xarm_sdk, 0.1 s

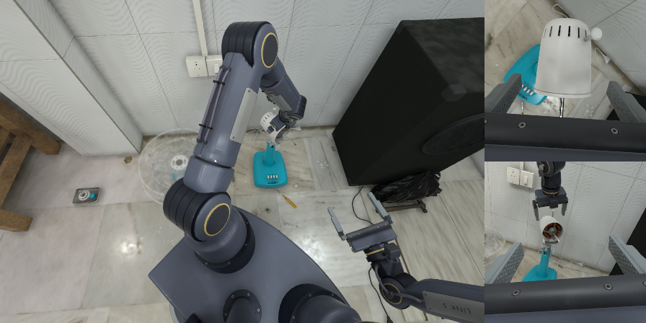R 377 -71 553, 55 83 -7, 81 -51 30, 110. L 569 309 442, 31 33 -89, 95 -18 26, 110. Camera 22 43 1170, 36 32 -88, 66 -75 0
right.set_servo_cartesian([376.8, -70.7, 553.0, 103.6, -72.3, 133.4])
right.set_gripper_position(850)
left.set_servo_cartesian([569.5, 309.1, 442.1, 163.7, -21.3, 85.5])
left.set_gripper_position(850)

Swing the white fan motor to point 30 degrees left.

right.set_servo_cartesian([376.9, -70.6, 552.9, 103.4, -72.2, 133.5])
left.set_servo_cartesian([579.1, 318.4, 411.7, 163.9, -21.6, 85.1])
